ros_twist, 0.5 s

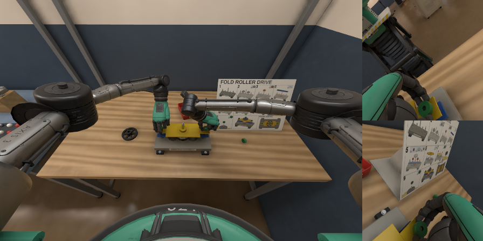R 463 -124 128, 0 -1 -100, 34 -94 0, 20, tips 15 29 124, 24 64 125, 6 64 125, -10 40 64, -21 40 57. L 466 106 130, 0 0 -100, 100 -1 0, 22, tips 15 -28 124, 24 -65 125, 6 -65 125, -10 -41 64, -21 -39 59. Base. Head 0 47. Camera 90 0 605, 66 0 -75, 0 -100 0

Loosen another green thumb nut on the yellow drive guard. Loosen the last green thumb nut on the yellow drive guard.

right_twist: {linear: {x: 0.000, y: 0.000, z: 0.000}, angular: {x: 0.00, y: 0.01, z: 1.64}}
right_gripper: {position: 0.005}
right_thumb: {thumb_x: 0.001, thumb_y: 0.005, thumb_z: 0.000}
right_index: {index_x: 0.001, index_y: -0.003, index_z: 0.000}
right_middle: {middle_x: 0.000, middle_y: 0.000, middle_z: 0.002}
right_ring: {ring_x: 0.000, ring_y: 0.000, ring_z: -0.008}
right_little: {little_x: -0.001, little_y: 0.002, little_z: -0.006}
left_twist: {linear: {x: -0.001, y: 0.000, z: -0.001}, angular: {x: 0.01, y: 0.00, z: 1.64}}
left_gripper: {position: 0.005}
left_thumb: {thumb_x: 0.000, thumb_y: -0.007, thumb_z: -0.002}
left_index: {index_x: 0.000, index_y: 0.005, index_z: 0.000}
left_middle: {middle_x: -0.001, middle_y: 0.005, middle_z: 0.000}
left_ring: {ring_x: 0.000, ring_y: 0.000, ring_z: -0.007}
left_little: {little_x: 0.002, little_y: -0.002, little_z: -0.005}
cmd_vel: {linear: {x: 0.000, y: 0.000}, angular: {z: 0.000}}
head: {pan: 0.00, tilt: 0.00}
